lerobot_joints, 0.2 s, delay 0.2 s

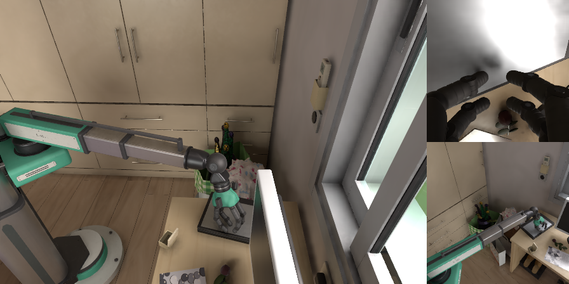R joints 59 148 217 -19 -71 13, 459 -834 58, -9 -44 -89, 38 -84 37, 20, tips 18 -18 147, 18 18 147, -18 18 147, -18 -18 147. Torso joints 698. Camera 12 -1264 923, 51 60 -61, 75 -66 -2
{"j1.pos": 59.2, "j2.pos": 148.2, "j3.pos": 216.8, "j4.pos": -18.7, "j5.pos": -70.8, "j6.pos": 12.6, "grip.pos": 16, "thumb_x.pos": 18.4, "thumb_y.pos": -18.5, "thumb_z.pos": 147.0, "index_x.pos": 18.4, "index_y.pos": 18.0, "index_z.pos": 146.7, "middle_x.pos": -18.4, "middle_y.pos": 18.0, "middle_z.pos": 146.7, "ring_x.pos": -18.4, "ring_y.pos": -18.3, "ring_z.pos": 146.9, "t1.pos": 697.5}

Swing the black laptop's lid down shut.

{"j1.pos": 59.2, "j2.pos": 148.4, "j3.pos": 216.8, "j4.pos": -18.8, "j5.pos": -70.8, "j6.pos": 12.6, "grip.pos": 17, "thumb_x.pos": 18.4, "thumb_y.pos": -18.4, "thumb_z.pos": 146.0, "index_x.pos": 18.4, "index_y.pos": 18.3, "index_z.pos": 146.8, "middle_x.pos": -18.4, "middle_y.pos": 18.3, "middle_z.pos": 146.8, "ring_x.pos": -18.4, "ring_y.pos": -18.0, "ring_z.pos": 146.8, "t1.pos": 688.2}
